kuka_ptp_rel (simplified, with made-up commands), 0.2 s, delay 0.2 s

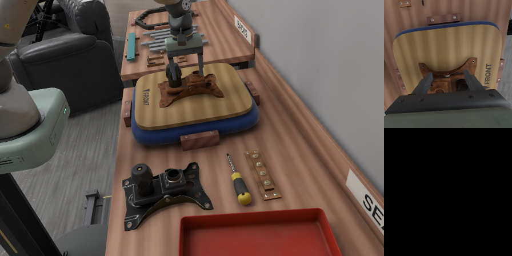R joints 3 39 27 100 -23 47 -54, 548 156 182, 0 0 -100, -100 1 0, 78. Torso joints 558. Base. Camera 492 -770 624, 4 81 -58, 99 -13 -11

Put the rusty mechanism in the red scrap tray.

PTP_REL {A1 -2.50, A2 -1.37, A3 0.66, A4 0.39, A5 0.61, A6 0.96, A7 2.75}
